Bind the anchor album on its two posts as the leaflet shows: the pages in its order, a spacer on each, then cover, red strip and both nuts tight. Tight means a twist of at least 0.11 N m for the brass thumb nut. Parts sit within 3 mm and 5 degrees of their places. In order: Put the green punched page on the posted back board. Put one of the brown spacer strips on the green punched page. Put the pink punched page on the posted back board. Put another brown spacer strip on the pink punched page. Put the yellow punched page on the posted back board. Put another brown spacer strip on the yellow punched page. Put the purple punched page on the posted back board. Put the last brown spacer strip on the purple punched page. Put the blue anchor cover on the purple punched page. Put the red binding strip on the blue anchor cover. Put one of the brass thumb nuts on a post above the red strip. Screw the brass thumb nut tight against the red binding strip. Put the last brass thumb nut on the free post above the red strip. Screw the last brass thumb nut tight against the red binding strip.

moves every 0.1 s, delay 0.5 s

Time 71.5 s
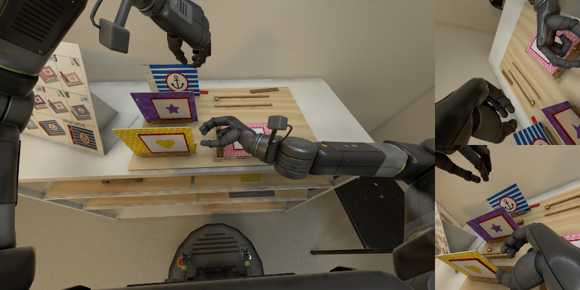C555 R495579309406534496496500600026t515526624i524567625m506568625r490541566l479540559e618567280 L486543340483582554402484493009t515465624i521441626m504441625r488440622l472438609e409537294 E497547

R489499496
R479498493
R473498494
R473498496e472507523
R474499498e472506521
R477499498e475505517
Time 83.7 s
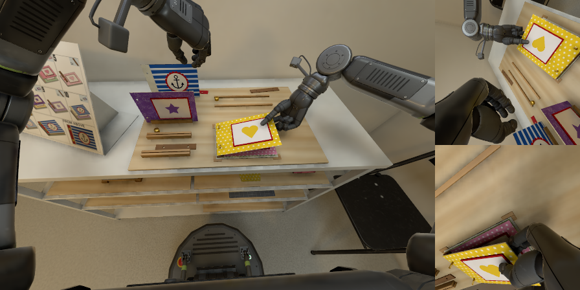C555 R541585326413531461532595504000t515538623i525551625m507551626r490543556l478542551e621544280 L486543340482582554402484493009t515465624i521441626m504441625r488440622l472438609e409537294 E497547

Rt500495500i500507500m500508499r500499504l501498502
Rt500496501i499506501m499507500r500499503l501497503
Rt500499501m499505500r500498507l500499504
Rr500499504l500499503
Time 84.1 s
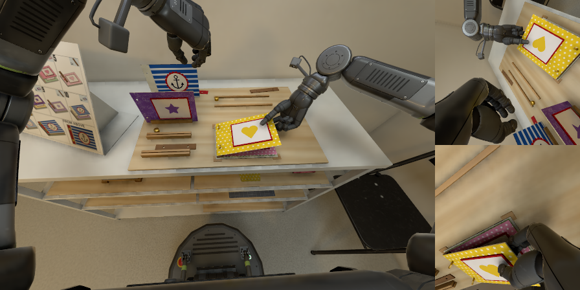C555 R541585326413531461532595504003t515535624i525554625m507554626r490543556l478542551e621544280 L486543340482582554402484493009t515465624i521441626m504441625r488440622l472438609e409537294 E497547

R501499499500500496500t500499500i499503500m500502500
R503499500500500490500r500500502l501500502
R505499500501500486500t500496500i500504500m500504500r500500502l501500502
R508499500501499484500r500500502
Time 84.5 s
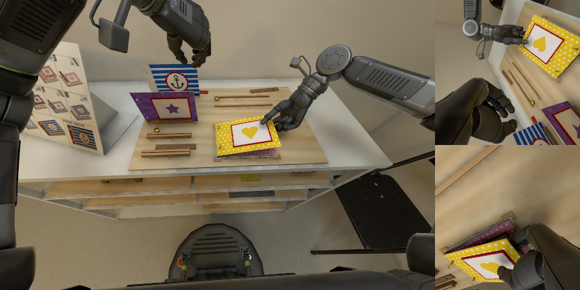C555 R540585326413531461532595504014t515531624i525560625m507561625r490542559l479539553e621544280 L486543340482582554402484493009t515465624i521441626m504441625r488440622l472438609e409537294 E497547

R513498499500499486500r500500502l500500502
R517498499500500489500r500500502l500500502
R520498499501500491500
R520498499501500492500m500499500
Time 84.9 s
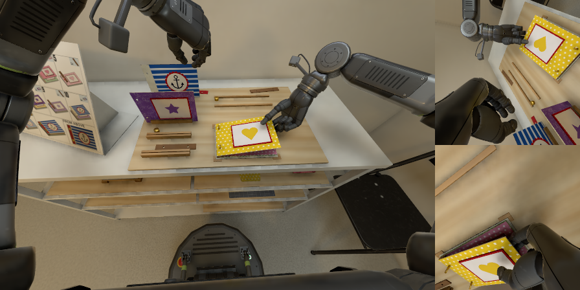C555 R542585327417540461542591504019t515530624i524564625m506564625r490541563l479539557e619542281 L486543340482582554402484493009t515465624i521441626m504441625r488440622l472438609e409537294 E497547

R515498499500500494500
R507498499
hold
hold
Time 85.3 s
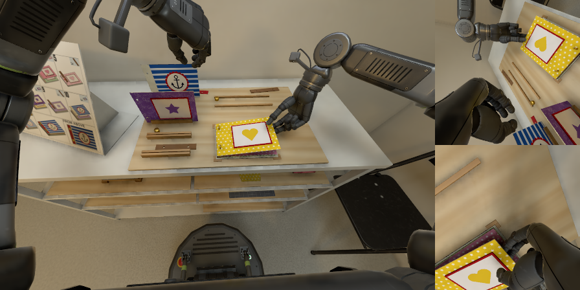C555 R549586327425554461557582504022t515528624i524565625m506566625r490541566l478539559e619539281 L486543340482582554402484493009t515465624i521441626m504441625r488440622l472438609e409537294 E497547

R499499499
R500497500
R504484502502498499500e499491499
R507471509505494498500
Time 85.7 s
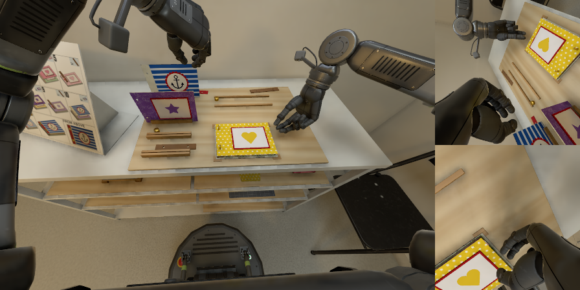C555 R553586327428557461561579504022t515528624i524565625m506565625r490541566l478539559e619538281 L486543340482582554402484493009t515465624i521441626m504441625r488440622l472438609e409537294 E497547

R503472527512484496500t501504499i499497499m500497499r500500499
R498484544519474493500t500502500i499498500m500498500r500499500
R494493554523468492500t501504499m500498499
R494497556524466491500t500500501m500500501e470490522
R496501553525466491500t500501500i500499500m500499500
R497504551526467491500t500505499i500497499m500497499r500501498l500500499
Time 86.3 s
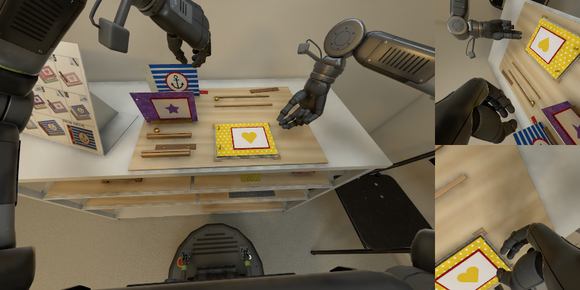C555 R555580328430560461562578509022t515528624i524565625m506565625r490541566l478539559e619535281 L486543340482582554402484493009t515465624i521441626m504441625r488440622l472438609e408537294 E497547

R498509551525468492500t500499500i501500500m500500499r500501500l501500500
R497511553525467491500t500499500m500501500r500500501
R498514552525467491500t500497501i500501501e488512511
R499516550525467492500l500500501e493515507
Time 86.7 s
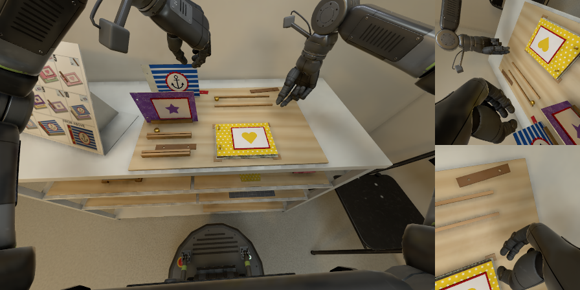C555 R556578351458580457553560560017t515531624i523564625m506563625r490540566l478539559e605530292 L486544340482582554402484493009t515465624i521441626m504441625r488440622l472438609e409537293 E497547

R501516543522471493500
R501512533518478494500
R500507519511487497500
hold
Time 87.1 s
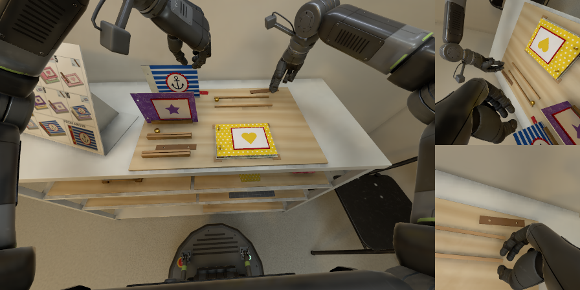C555 R557582371482594471527533590015t515532624i524563625m506562624r490541565l479539559e600533296 L486544340482582554402484493009t515465624i521441626m504441625r488440622l472438609e409537294 E497547

R499500500502499500500
hold
R500499499
hold
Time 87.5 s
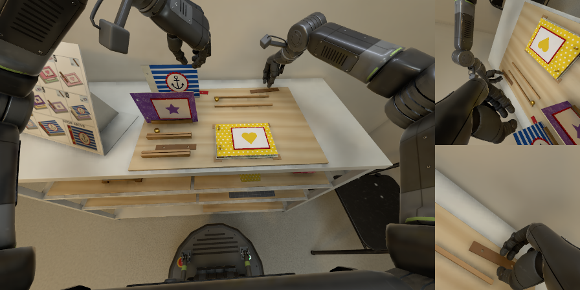C555 R558588390500600495490505599017t515531624i523563626m506563625r490540566l479539560e597539298 L486543340483582554402484493009t515465624i521441626m504441625r488440622l472438609e409537293 E497547

R499501499
R499509499
R499517499
R500518500
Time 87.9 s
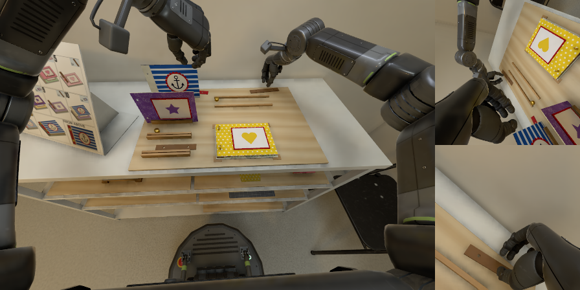C555 R558589392501600500485500599017t515531624i523563626m506563625r490540566l479539560e598540299 L486543340483582554402484493009t515465624i521441626m504441625r488440622l472438609e409537294 E497547

R500514499
R499506499
hold
hold
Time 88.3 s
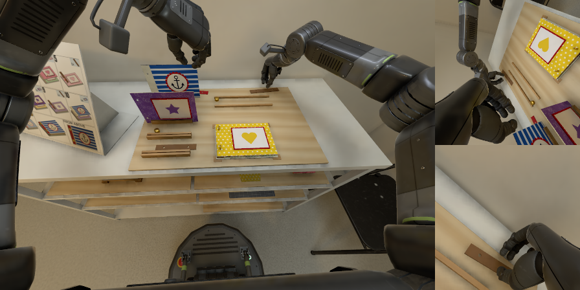C555 R558591392501600500485500599017t515531624i523563626m506563625r490540566l479539560e598541299 L486543340483582554402484493009t515465624i521441626m504441625r488440622l472438609e409537294 E497547

Rt500503500i500496499m500498500
Rt500505500i500494499m500496500
Rt500505500i500494500m500495500
R500500499t500500499i500501500m500495500
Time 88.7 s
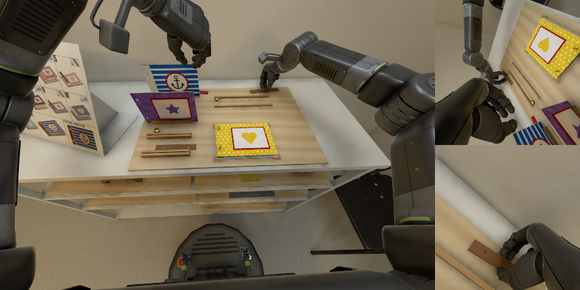C555 R558596392500600500485500599017t515531624i523563626m506563625r490540566l479539560e598544299 L486543340483582554402484493009t515465624i521441626m504441625r488440622l472438609e409537293 E497547

Rt500504499i500499500m500498500r500500499l500500499
Rt501508498i499497499m500497499r500500497l500500497
Rl501500497
Rr500500497
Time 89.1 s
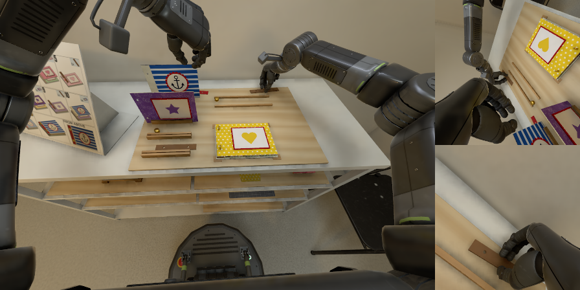C555 R558596392500600500485500599013t515533625i524559625m506561625r490540566l479539560e598544299 L486543340483582554402484493009t515465624i521441626m504441625r488440622l472438609e409537294 E497547

Ri500498499r500500497l501501497
hold
Rr500500497
Rr500500497l500500498
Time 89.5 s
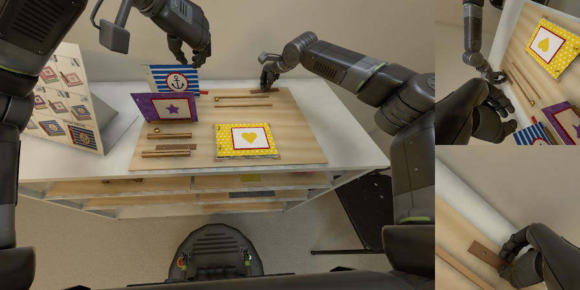C555 R558596392500600500485500599008t515535624i523557625m506558625r490540565l478539558e598544299 L486543340483582554402484493009t515465624i521441626m504441625r488440622l472438609e409537294 E497547

R500497499
R500490499
R500480499r500501499l500501499
R500471499e497486501
R500474499e497487500
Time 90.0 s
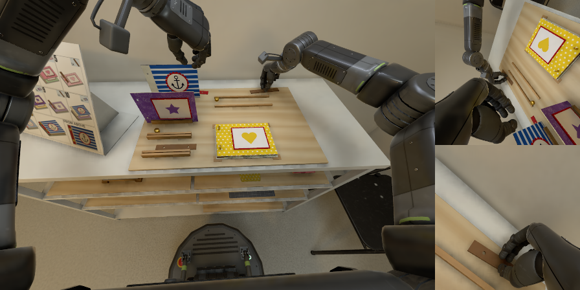C555 R558596392500600500485500599007t515536624i523556625m507559625r490540561l479540555e598544299 L486543340483582554402484493009t515465624i521441626m504441625r488440622l472438609e409537294 E497547

R500485499r500501499
hold
hold
hold
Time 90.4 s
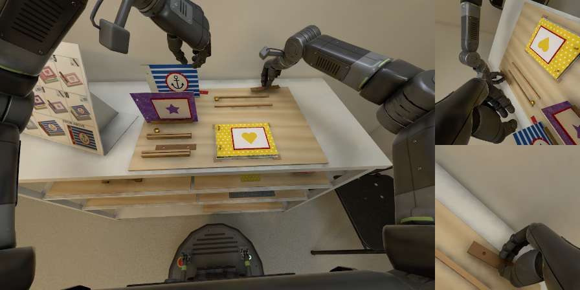C555 R558591392501600500485500599007t515536624i523556625m507559626r490540559l479540553e598542299 L486543340482582554402484493009t515465624i521441626m504441625r488440622l472438609e409537293 E497547

R499498498
hold
R495497493500496500500
R486495482500490500500
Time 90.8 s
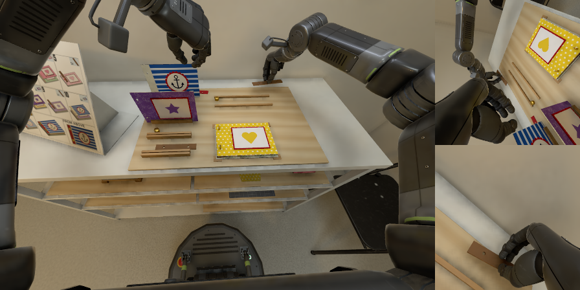C555 R558586392501600500485500599007t515536624i523556625m507559626r490541558l478541553e597539298 L486543340483582554402484493009t515465624i521441626m504441625r488440622l472438609e409537293 E497547

R476492468500482500500
R468489456500476500500
R464488449500473499500e517497488
R462489447500471499500e513496490
R462490448499471500500
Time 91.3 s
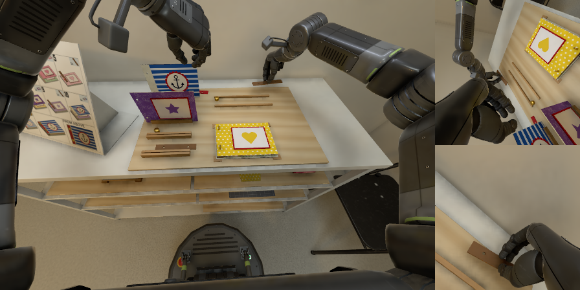C555 R558586391501600500483500599007t515536624i523556625m507559626r490541558l478541553e598539298 L486543340483582554402484493009t515465624i521441626m504441625r488440622l472438609e409537293 E497547

R462491448499471500500
R462494447499471500500
R462496447499470500500
R462500446499470500500e494502505
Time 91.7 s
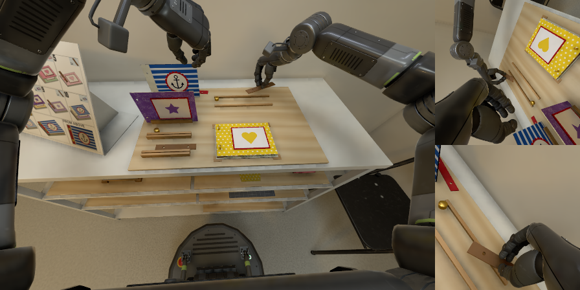C555 R546583376501600501454500589007t515536624i523556625m507559626r490541558l478541553e605538293 L486543340483582554402484493009t515465624i521441626m504441625r488440622l472438609e409537293 E497547

R461504447499471499500e490502508
R460505447499471499500e487503510
R461504448499471500500e484505512
R468506456499475500500e485505511
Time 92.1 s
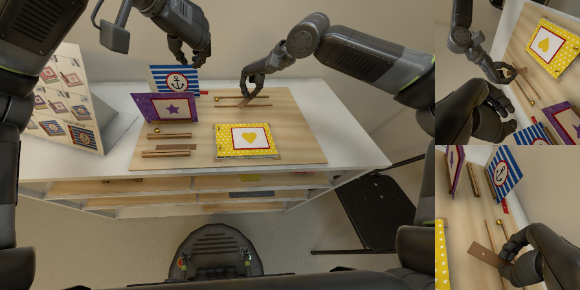C555 R531580356502600501423501564007t515536624i523556625m507559626r490541558l478541553e608538291 L486543340483582554402484493009t515465624i521441626m504441625r488440622l472438609e409537294 E497547

R478511469499483500500
R488511483500491500500
R495506493
R499501498500499501500
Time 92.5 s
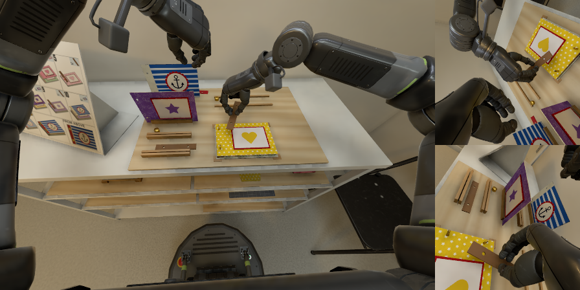C555 R515581335503600502404502527007t515536624i523556625m507559626r490541558l478541553e605539294 L486543340483582554402484493009t515465624i521441626m504441625r488440622l472438609e409537294 E497547

hold
hold
hold
hold
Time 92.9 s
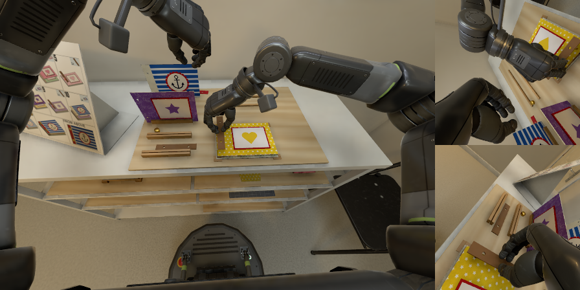C555 R506585322503600502400503501007t515536624i523556625m507559626r490541558l478541553e601541297 L486543340483582554402484493009t515465624i521441626m504441625r488440622l472438609e409537294 E497547

hold
R501499499
hold
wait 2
R501499499500501503500
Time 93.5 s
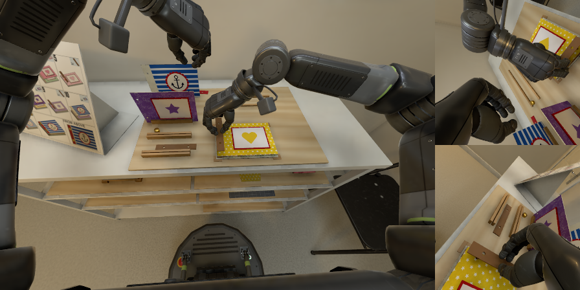C555 R505585322502600502400502501007t515536624i523556625m507559626r490541558l478541553e601542297 L486543340483582554402484493009t515465624i521441626m504441625r488440622l472438609e409537294 E497547

R502500499499501506500
R503503499
R502506499
R500507499
R500506499
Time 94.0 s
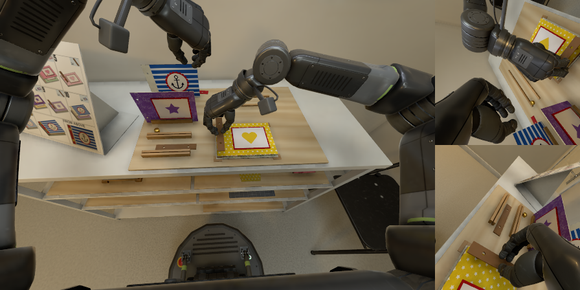C555 R505585322502600502400502501007t515536624i523556625m507559626r490541558l478541553e601542297 L486543340483582554402484493009t515465624i521441626m504441625r488440622l472438609e409537294 E497547

hold
R500504499500500500500
hold
hold
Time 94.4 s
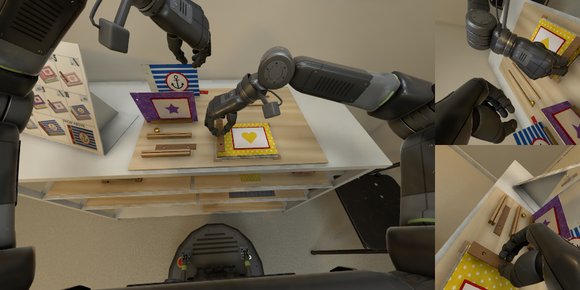C555 R506587322496600501400496501007t515536624i523556625m507559626r490541558l478541553e603545296 L486543340483582554402484493009t515465624i521441626m504441625r488440622l472438609e409537294 E497547

R501500499
R501496499
R501492499
R500489499
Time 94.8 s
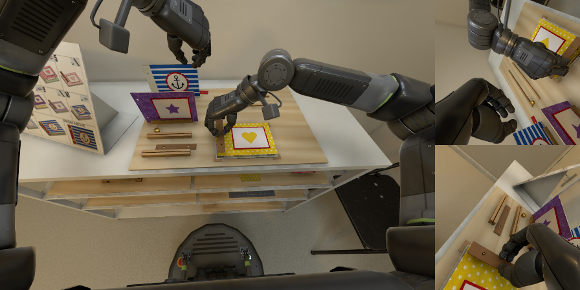C555 R506587322496600502400496502007t515536624i523556624m507559625r490541558l478541553e604545296 L486543340483582554402484493009t515465624i521441626m504441625r488440622l472438609e409537294 E497547

R500493498
R500500499
hold
hold
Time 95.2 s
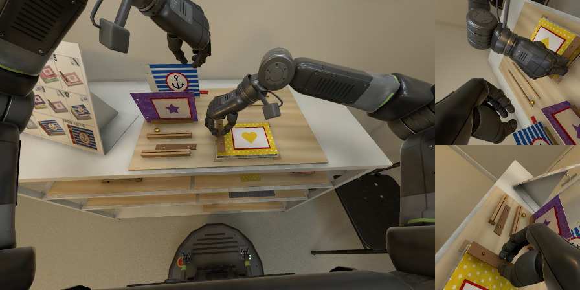C555 R506587322496600501400496502006t515536624i523556625m507559626r490541558l478541553e604545295 L486543340483582554402484493009t515465624i521441626m504441625r488440622l472438609e409537294 E497547

hold
hold
R499496499500501503500
R499494500500501505500
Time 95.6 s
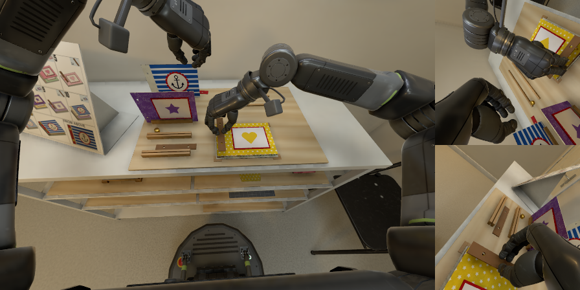C555 R506585322496600501400496502006t515536624i523556625m507559626r490541558l478541553e604544296 L486543340483582554402484493009t515465624i521441626m504441625r488440622l472438609e409537294 E497547

R499496499
R499501499
R499503499
R499504499
hold
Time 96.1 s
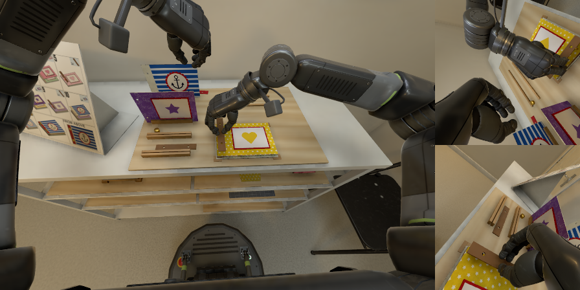C555 R506585322495600501400495502006t515536624i523556625m507559626r490541558l478541553e604545295 L486543340483582554402484493009t515465624i521441626m504441625r488440622l472438609e409537294 E497547

hold
R500499499
hold
hold
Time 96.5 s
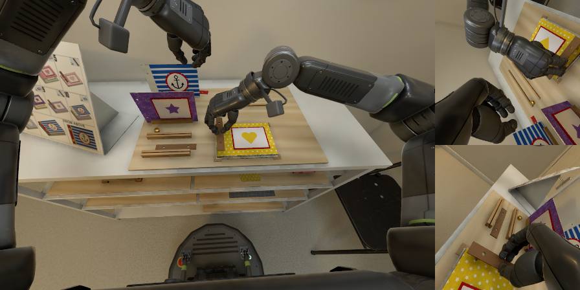C555 R506585322492600501400492502006t515536624i523556625m507559626r490541558l478541553e605546295 L486543340483582554402484493009t515465624i521441626m504441625r488440622l472438609e409537294 E497547

R500502499501501500500
R500505499
R501507499
R501506500e502501499
Re500499500
hold
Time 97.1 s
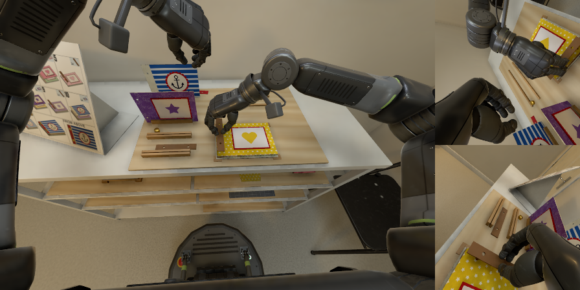C555 R506586322492600501400492502006t515536624i523556625m507559626r490541558l478541553e605546295 L486543340483582554402484493009t515465624i521441626m504441625r488440622l472438609e409537294 E497547

hold
R500505499
R500510498
R501509498
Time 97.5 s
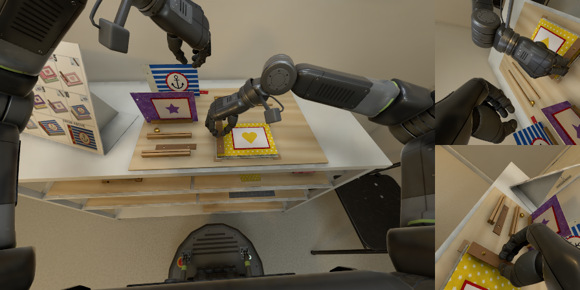C555 R506589322492600502400492503006t515537624i523555624m507560626r490541558l478541553e605547294 L486543340483582554402484493009t515465624i521441626m504441625r488440622l472438609e409537294 E497547

R500509498500499500500r499501500
R500509499t500502499i500502500m499498498r500500501l500500501
Rt500497500i501506501m500501499r500498503l501498503
R500509499499500499500t500493501i501509502m500504500r500500505l500498505
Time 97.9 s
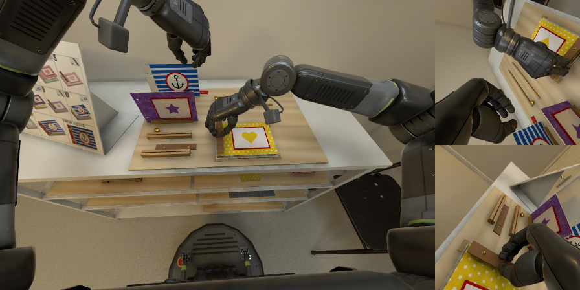C555 R506589322491600502400491503005t515537624i523555624m507560626r490541558l478541553e606547295 L486543340483582554402484493009t515465624i521441626m504441625r488440622l472438609e409537294 E497547

Ri501509502m500504500r500499504l500499504
Rt500491501i501511502l500500503
Rt500490502i501512503r500500502
Rt500489502i501513504r500500502l500500502
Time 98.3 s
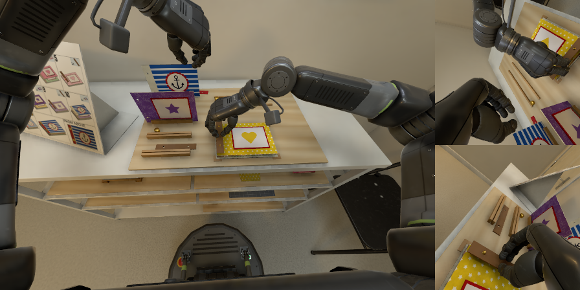C555 R506589322490599503401490503006t515537624i523555624m506560625r490542558l478541553e606548295 L486543341482582554402484493009t515465624i521441626m504441625r488440622l472438609e409537294 E497547

R500507498r500500502
Rt499500500i500499500r500500502
Rt500503500i500496499l501500501
hold
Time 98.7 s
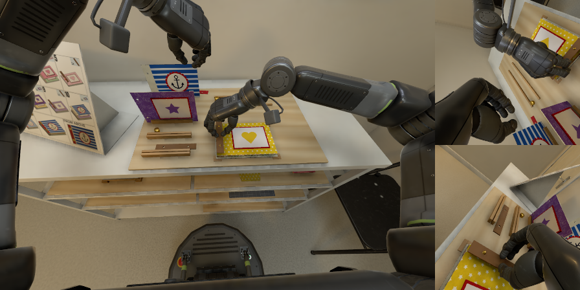C555 R506590322490600502401490503009t515536623i523557623m506564625r490540563l478539558e606548295 L486543341483582554402484493009t515465624i521441626m504441625r488440622l472438609e409537294 E497547

Ri500498499
hold
R500491500500501500500
R501477501500503501500
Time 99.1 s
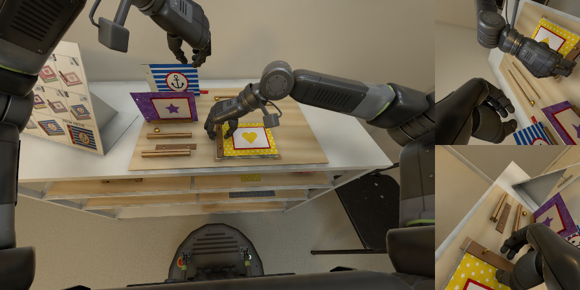C555 R506592322491600502400491503024t515527625i524567626m506564625r490540565l478539559e606549294 L486543340483582554402484493009t515465624i521441626m504441625r488440622l472438609e409537294 E497547

R504470504498511503500t500499499i500501500m500501500
R510474509495524505500e516484487
R515481513493534507500t500498500i500501500m500501500
R516486514493537508500m500501500
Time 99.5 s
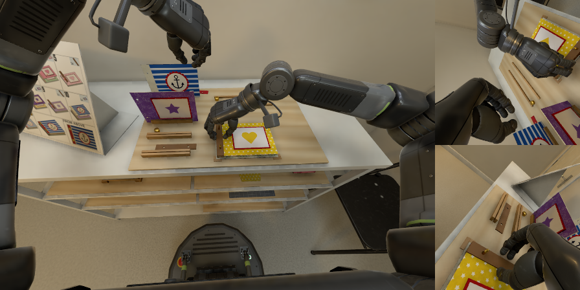C555 R506592322491600502400491503020t515530625i524564625m506564625r490541566l479539560e606549294 L486543340483582554402484493009t515465624i521441626m504441625r488440622l472438609e409537294 E497547

R515489514493537509500t500498500i500501500m500501500
R514490515492536510500t500499500m500501500
R510491515490535513500t500499500i500502500m500501500
R505493516488532517500m500501500
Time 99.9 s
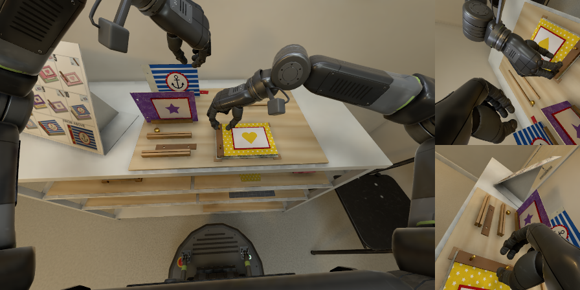C555 R509582324486599500404487526021t515529624i524565625m506565625r490541566l479539560e609544292 L486543340483582554402484493009t515465624i521441626m504441625r488440622l472438609e409537294 E497547

R499496516486528521500t500499500m500501500
R493499517484524525500e503516499
R486502517484519529500e499520502
R481505516484515533500e497527503
